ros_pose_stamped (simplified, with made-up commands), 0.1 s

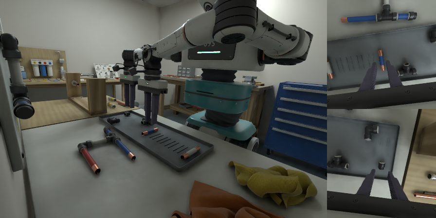R 276 -373 66, 1 0 -100, -1 -100 0, 40. L 331 -120 65, 0 0 -100, 1 -100 0, 29. Base. Camera 715 339 282, -68 -68 -27, -72 69 5
right_pose: {position: {x: 0.2760, y: -0.3727, z: 0.0659}, orientation: {x: -1.000, y: 0.003, z: -0.003, w: 0.001}}
right_gripper: {position: 0.0400}
left_pose: {position: {x: 0.3310, y: -0.1198, z: 0.0651}, orientation: {x: -1.000, y: -0.007, z: 0.000, w: 0.001}}
left_gripper: {position: 0.0292}
base: {forward: 0.0000, left: 0.0000, turn_left: 0.000}

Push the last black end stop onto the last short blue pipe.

right_pose: {position: {x: 0.2760, y: -0.3727, z: 0.0624}, orientation: {x: -1.000, y: 0.001, z: -0.003, w: 0.000}}
left_pose: {position: {x: 0.3310, y: -0.1198, z: 0.0616}, orientation: {x: -1.000, y: -0.007, z: -0.001, w: 0.002}}
base: {forward: -0.0001, left: 0.0000, turn_left: 0.000}
